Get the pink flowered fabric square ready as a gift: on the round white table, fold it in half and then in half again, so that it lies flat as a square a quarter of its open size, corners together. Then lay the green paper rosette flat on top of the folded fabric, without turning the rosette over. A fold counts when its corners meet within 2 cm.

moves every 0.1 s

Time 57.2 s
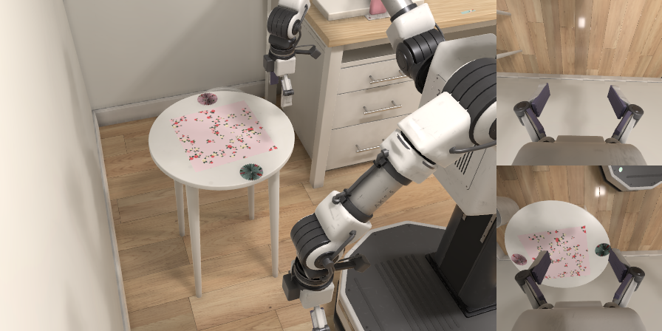C544 R523715540500600500529500404096e567619590 L527715370500600500529500404096e581606387

R501499500500500500491 L501499500
R501503499500511500500
R500510498500529500487
R500516497500543500500 L501500499
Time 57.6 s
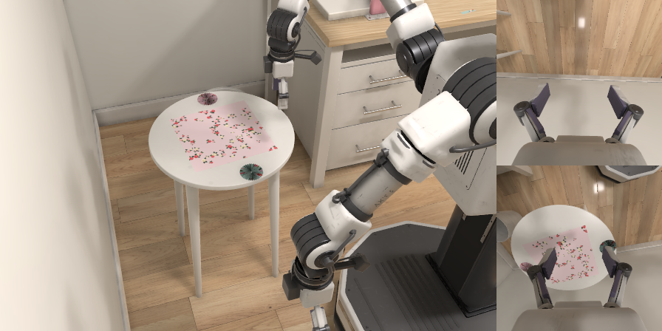C544 R522718540500600500505500400078e566619589 L527715370500600500529500404096e581606387

R500518496500547500491
R500517496500548500500
R500517497500548501491
R500517497500548501500
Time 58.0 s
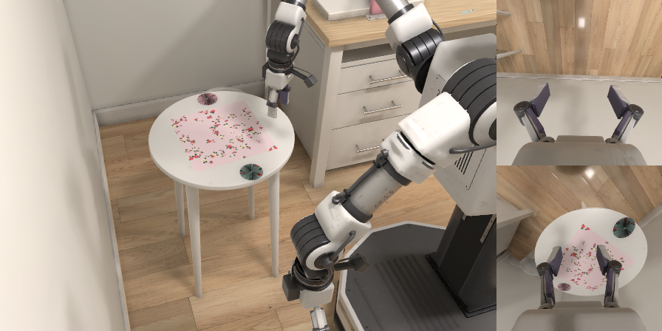C544 R522724538500600500450500413060e560620586 L527715370500600500529500404096e581606387

R500517497500548500491
R499517496500548500500
R499517496500548500491
R500517496500548501500
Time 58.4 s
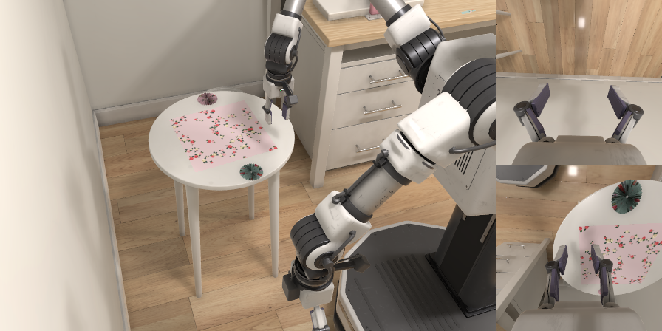C544 R521733537501600500405501469042e554621581 L527715370500600500529500404096e581606387

R500517497500548501491
R500518497500548500500
R500517497500548500492
R500517496500548500500
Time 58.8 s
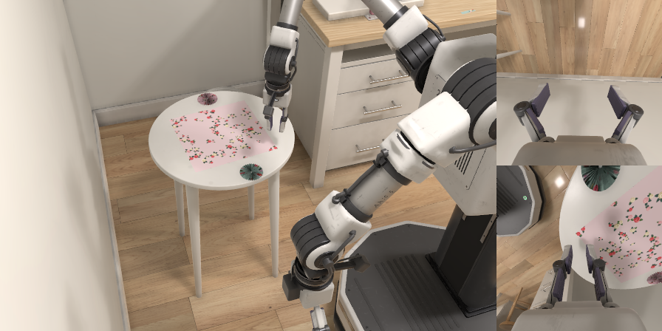C544 R521740536501600500406501533024e547622576 L527715370500600500529500404096e581606387

R500517496500548501500
R500513497500537501500
R500506499500519501500
hold
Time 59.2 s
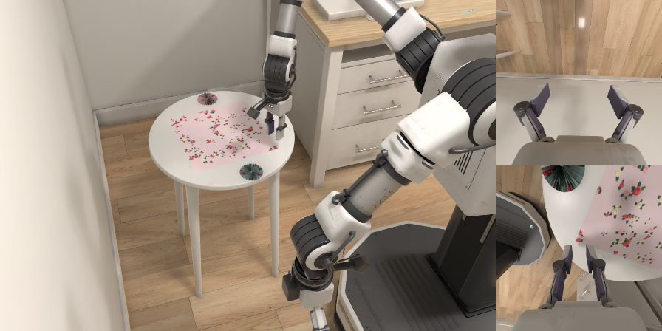C544 R520745535500600500427500569024e543624571 L527715370500600500529500404096e581606387

R501498500500501500500
hold
hold
R503508499
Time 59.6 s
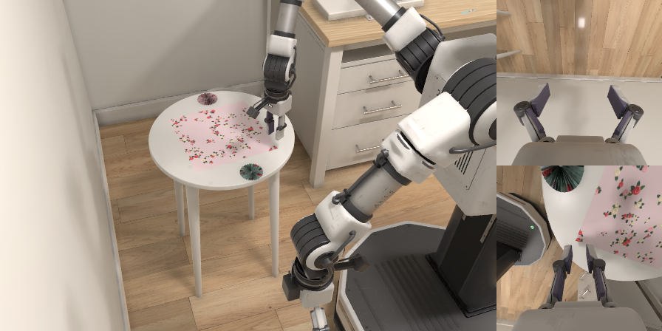C544 R520745535500600500428500569024e543624571 L527715370500600500529500404096e581606387

R504516498
R504521498
R503520498
R503518498
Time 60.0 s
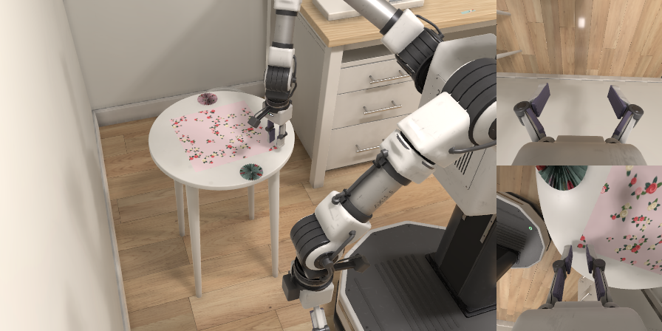C544 R521753534501600501427500569024e537628567 L527715370500600500529500404096e581606387

R502515499
R501513500
R501510500
R501506500
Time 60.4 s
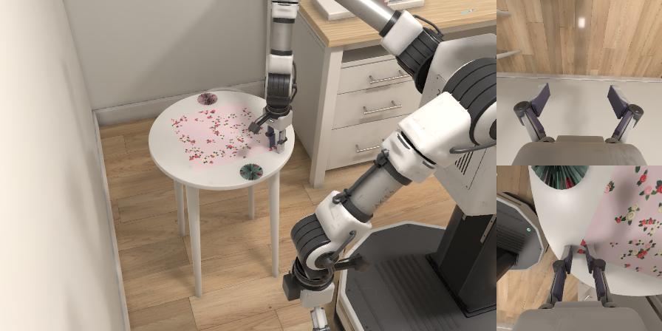C544 R521757534500600501427499569024e534631564 L527715370500600500529500404096e581606387

hold
hold
R500505501499500499491
R499505502499500499484
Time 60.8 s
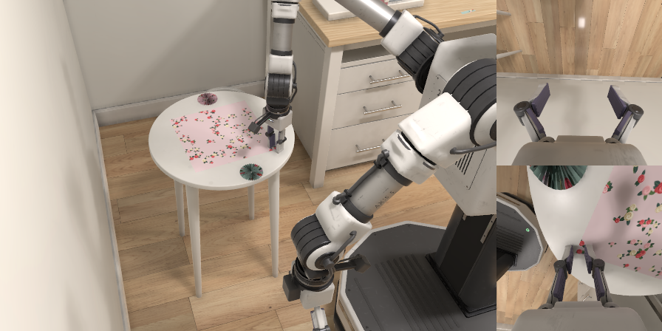C544 R521757534499600501427499569021e534631564 L527715370500600500529500404096e581606387

R498505503
R499504503499500499495
R498504504
R497504504
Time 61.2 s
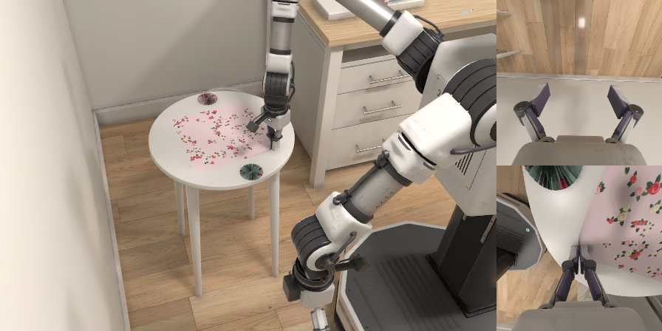C544 R520757535500600500427500569001e534632566 L527715370500600500529500404096e581606387

hold
hold
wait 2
R501496501500499500500
R500487502500498500500
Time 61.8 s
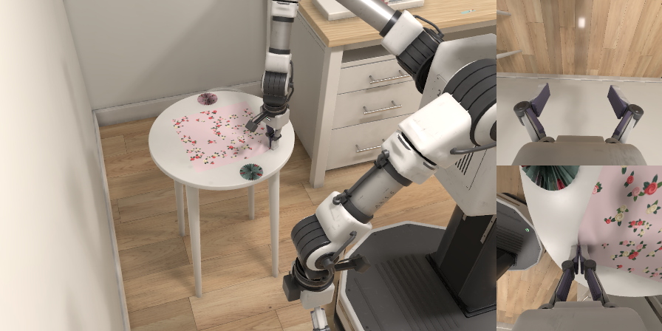C544 R519757536500600500427500569001e535632567 L527716370500600500529500404096e581606387

R497478503500496500500
R494472505500495500500
R488471508500493500500
R480472513500492499500
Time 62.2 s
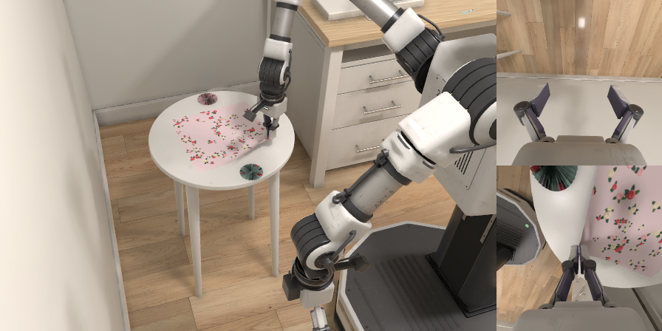C544 R516747538500600500423500564001e542628574 L527715370500600500529500404096e581606387

R472474518500490499500
R466477522500489499500
R461481525500488500500
R458486527500489500500
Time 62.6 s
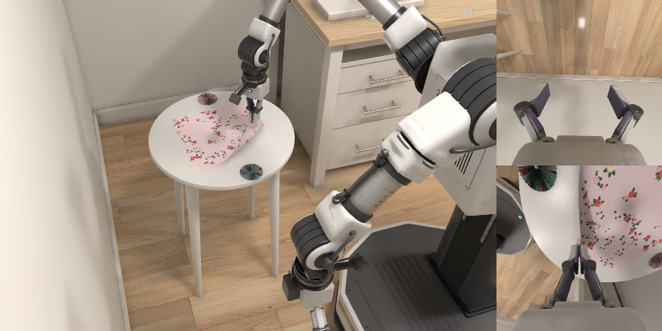C544 R503738546502600499415502552001e547626579 L527715370500600500529500404096e581606387

R456493528500490500500
R455499528500491500500
R455505528501491500500
R455508529501492500500
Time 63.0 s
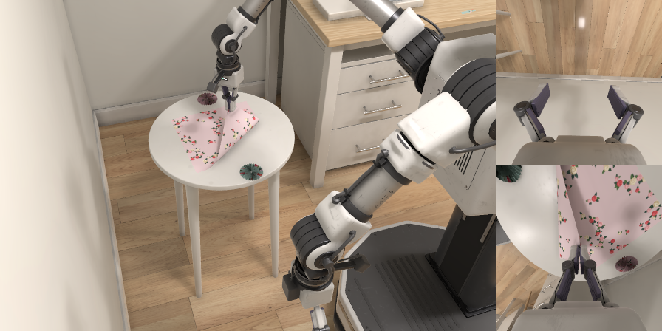C544 R486737558503600498409504541001e541630574 L527715370500600500529500404096e581606387

R457508529501497500500
R460505530501502501500
R468501533501509501500
R477498535501514501500
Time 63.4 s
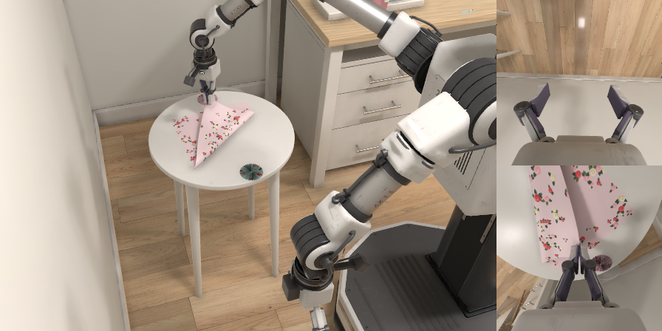C544 R471740568504600498409504541001e532639568 L527715370500600500529500404096e581606387

R486497536501518501500
R491496534501520500500
R497497532501521500500
R501497531501521500500
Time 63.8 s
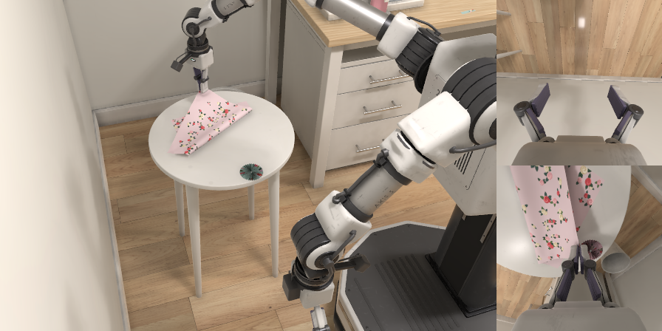C544 R465739582503600497421504562001e531646571 L527715370500600500529500404096e581606387

R507498529501521500500
R511499526501521500500
R517500520501521500500
R521500515500521500500
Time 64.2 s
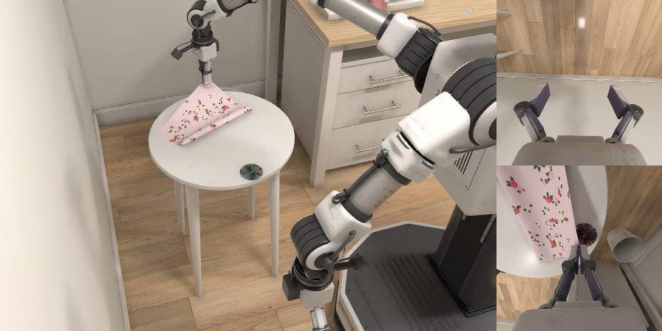C544 R468739594502600497445504583001e535647578 L527715370500600500529500404096e581606387

R526501510499520499500
R529502507498520499500
R531503501495520498500
R532504497492519497500
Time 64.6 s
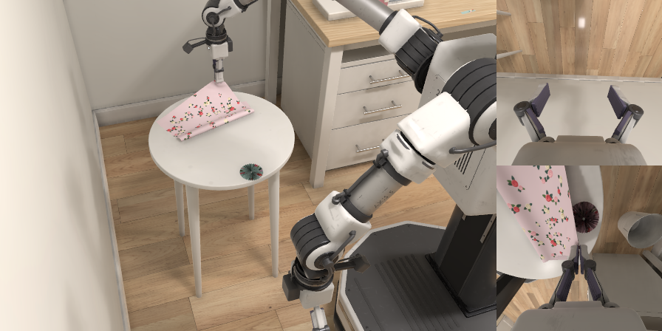C544 R479740597502600493470507595001e546646589 L527715370500600500529500404096e581606386

R532507493490517497500
R531509490489515497500
R528512489488513498500
R524513490487511498500
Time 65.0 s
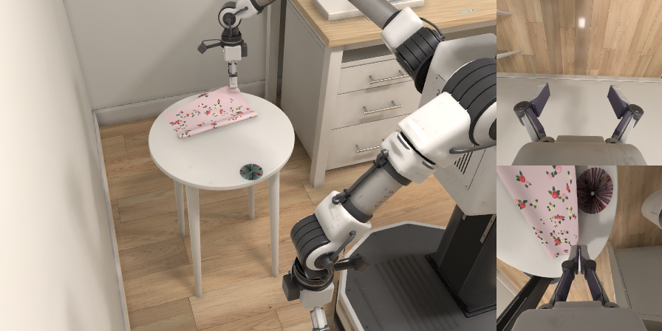C544 R490744594502598478491522597001e558652601 L527715370500600500529500404096e581606386

R520514492486508499500
R516515493487506499500
R512515496489504500500
R509513498492503500500
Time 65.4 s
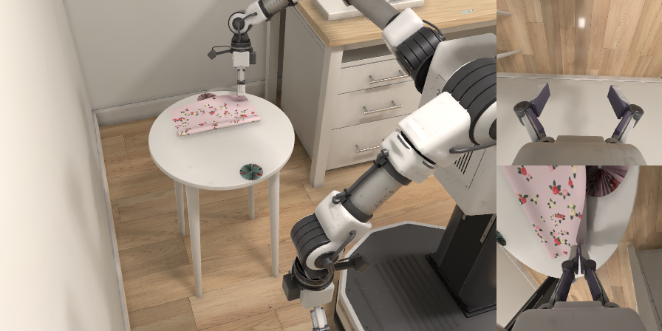C544 R496750591500592462501538592001e564660607 L527715370500600500529500404096e581606386

R506507499495502500500
R503502499
hold
hold
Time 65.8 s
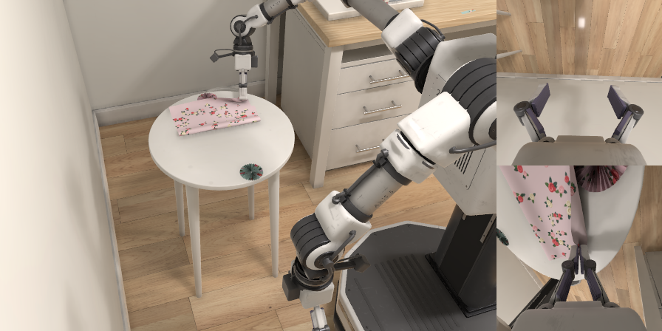C544 R497753591500591457502543590001e564661607 L527715370500600500529500404096e581606386

hold
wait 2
R504497499
R504496498
hold
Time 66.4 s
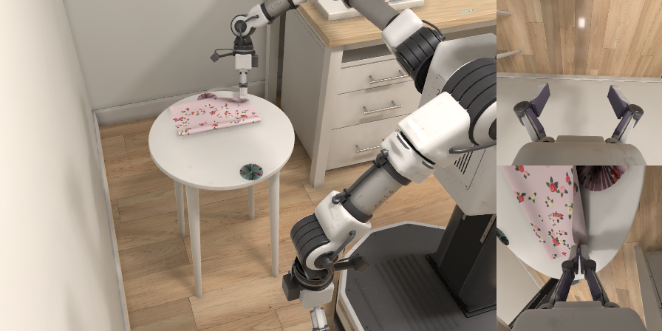C544 R497752591500591458502542591001e565662608 L527715370500600500529500404096e581606386

hold
hold
hold
R500487501504496497500
R497475501509492493500
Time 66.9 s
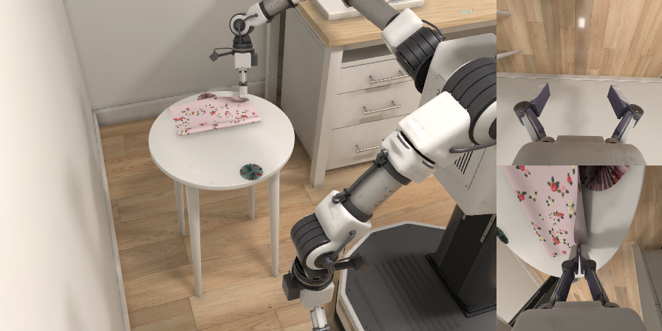C544 R497750591503592460500540592001e564661607 L527715371500600500529500404096e581606386

R496466496511490496500
R499464491510490500500
R504463485510491504500
R507463481510493504500
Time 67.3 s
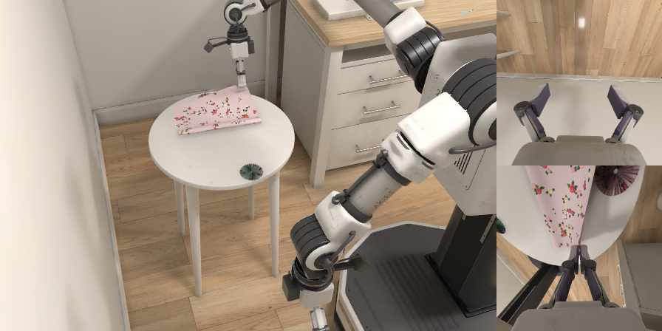C544 R496736587507597476488525596001e564654606 L527715370500600500529500404096e581606386

R509465475511498504500
R511469471511503502500
R513474467510502502500
R515479465510497503500
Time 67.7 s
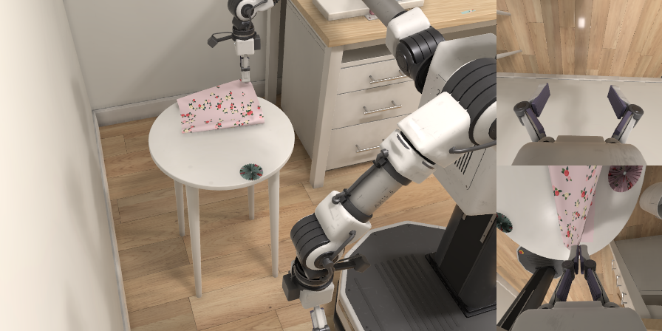C544 R499725576503600491488510599001e569651608 L527715370500600500529500404096e581606386

R517484464509491503500
R517489464508486503500
R516496466506485502500
R516502466505486501500
